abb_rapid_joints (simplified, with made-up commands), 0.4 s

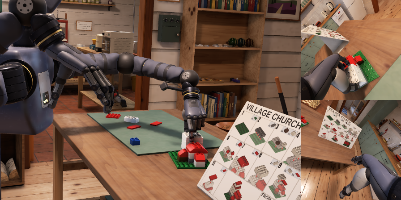R joints 101 105 -56 112 -81 96 -170, 326 -500 1110, 0 0 -100, 100 0 0, 96, tips 15 -12 123, 21 106 124, 4 106 125, -13 107 122, -28 104 102. L joints 92 34 -98 71 122 -59 -53, 614 117 881, 2 2 -100, -16 99 1, 39, tips 16 -8 124, 15 -79 124, 7 -45 63, -10 -43 56, -22 -42 51. Torso joints 594. Base. Camera 484 -1348 1295, -1 98 -19, 100 2 5
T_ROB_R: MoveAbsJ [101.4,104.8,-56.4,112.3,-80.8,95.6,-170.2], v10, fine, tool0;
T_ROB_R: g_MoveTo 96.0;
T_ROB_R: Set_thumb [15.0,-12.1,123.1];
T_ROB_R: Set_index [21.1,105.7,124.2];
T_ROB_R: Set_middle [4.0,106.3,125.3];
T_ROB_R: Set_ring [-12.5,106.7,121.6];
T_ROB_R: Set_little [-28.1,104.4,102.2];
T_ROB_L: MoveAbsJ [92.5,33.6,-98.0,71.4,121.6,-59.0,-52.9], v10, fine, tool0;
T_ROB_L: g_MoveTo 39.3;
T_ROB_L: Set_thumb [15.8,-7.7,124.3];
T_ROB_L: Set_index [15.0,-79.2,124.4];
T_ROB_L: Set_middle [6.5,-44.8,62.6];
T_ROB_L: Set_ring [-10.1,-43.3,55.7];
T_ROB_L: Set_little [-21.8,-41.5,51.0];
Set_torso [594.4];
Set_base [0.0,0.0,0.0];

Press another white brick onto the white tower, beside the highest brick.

T_ROB_R: MoveAbsJ [101.4,104.7,-56.1,112.1,-80.7,96.0,-170.2], v20, fine, tool0;
T_ROB_L: MoveAbsJ [93.1,33.8,-98.5,70.9,124.0,-60.1,-53.9], v10, fine, tool0;
T_ROB_L: g_MoveTo 23.8;
T_ROB_L: Set_thumb [19.6,-56.4,110.4];
T_ROB_L: Set_index [20.7,-35.4,109.1];
T_ROB_L: Set_middle [6.5,-44.3,62.8];
T_ROB_L: Set_ring [-10.4,-42.8,55.8];
T_ROB_L: Set_little [-21.4,-41.5,51.0];
Set_torso [592.8];
Set_base [0.1,0.0,0.0];
